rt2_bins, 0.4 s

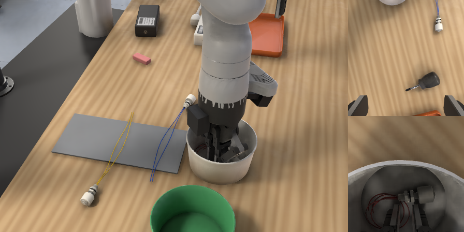R 524 -125 27, 0 0 -100, 73 -69 0, 15. L 528 140 178, 4 -24 -97, -98 20 -8, 85. Camera 612 -624 565, -24 71 -67, 95 31 0

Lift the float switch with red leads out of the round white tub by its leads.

0 128 128 132 128 128 128 234 128 128 128 128 128 128 0
